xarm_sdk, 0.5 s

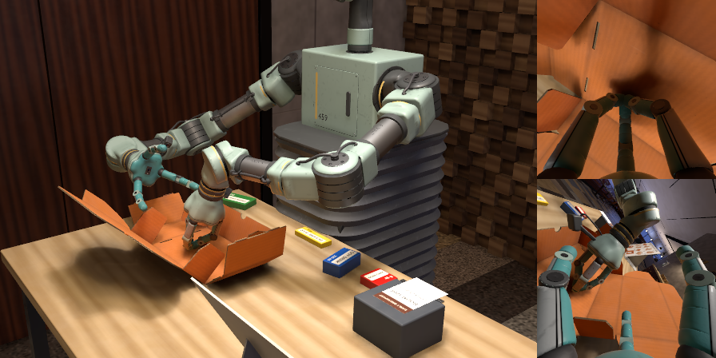R 538 -100 159, -3 100 -4, 91 4 40, 142, tips 0 -82 147, 71 41 147, -71 41 147. L 517 -28 16, 14 -36 -92, -81 50 -32, 0, tips 0 2 144, 4 -6 147, -6 -6 145. Base. Camera 1166 1147 657, -56 -76 -34, -80 60 -1
right.set_servo_cartesian([538.1, -100.1, 158.6, 95.5, -66.1, 176.5])
right.set_gripper_position(850)
right.move_thumb(0.0, -82.2, 146.9)
right.move_index(71.1, 41.1, 146.7)
right.move_middle(-71.1, 41.2, 146.7)
left.set_servo_cartesian([517.5, -28.4, 16.0, -161.1, -12.5, -126.0])
left.set_gripper_position(0)
left.move_thumb(0.0, 2.1, 144.0)
left.move_index(4.4, -6.2, 146.9)
left.move_middle(-5.5, -5.7, 145.0)
base.move(0.0, 0.0, 0.0)

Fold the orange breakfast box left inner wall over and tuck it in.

right.set_servo_cartesian([561.5, -97.5, 133.9, 95.6, -67.5, 176.0])
right.set_gripper_position(827)
right.move_thumb(0.0, -77.2, 148.4)
right.move_index(64.6, 37.5, 149.3)
right.move_middle(-64.6, 37.6, 149.2)
left.set_servo_cartesian([517.2, -28.7, 7.9, -161.5, -12.5, -125.9])
left.set_gripper_position(245)
left.move_thumb(0.0, -22.5, 127.1)
left.move_index(-29.1, 16.3, 113.9)
left.move_middle(25.4, 14.3, 117.1)
base.move(-0.1, 0.0, 0.0)
